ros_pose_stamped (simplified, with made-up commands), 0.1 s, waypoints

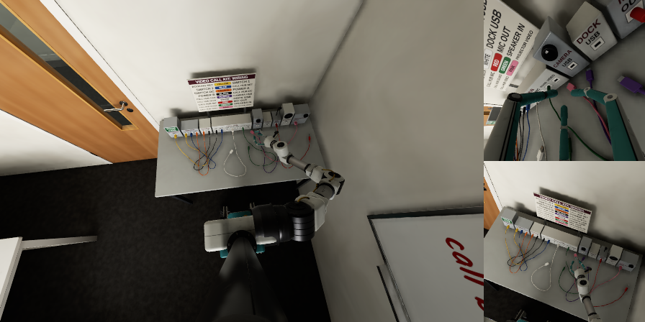R 671 -207 68, 74 41 -53, -46 -26 -85, 32, tips 0 -23 200, 20 11 199, -20 11 199. Base. Camera 30 -18 1203, 36 -4 -93, -13 -99 -1
pose: {position: {x: 0.6710, y: -0.2072, z: 0.0684}, orientation: {x: -0.756, y: 0.441, z: -0.244, w: 0.417}}
gripper: {position: 0.0323}
thumb: {thumb_x: 0.0000, thumb_y: -0.0225, thumb_z: 0.1996}
index: {index_x: 0.0196, index_y: 0.0109, index_z: 0.1992}
middle: {middle_x: -0.0200, middle_y: 0.0109, middle_z: 0.1991}
base: {forward: 0.0000, left: 0.0000, turn_left: 0.000}

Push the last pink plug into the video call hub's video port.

pose: {position: {x: 0.6964, y: -0.1989, z: 0.0616}, orientation: {x: -0.741, y: 0.474, z: -0.255, w: 0.402}}
gripper: {position: 0.0327}
thumb: {thumb_x: 0.0000, thumb_y: -0.0227, thumb_z: 0.1996}
index: {index_x: 0.0197, index_y: 0.0111, index_z: 0.1992}
middle: {middle_x: -0.0210, middle_y: 0.0104, middle_z: 0.1991}
